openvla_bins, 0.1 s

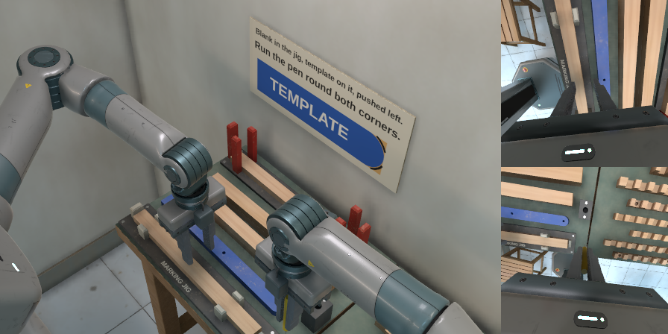R 65 264 1031, -1 70 71, 66 54 -52, 12. L -108 172 1215, 1 69 72, 75 -48 45, 44. Base. Camera 1861, -1 -70 -72

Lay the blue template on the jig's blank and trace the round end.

128 128 128 128 128 128 1 138 122 134 128 128 128 88 128 128 128
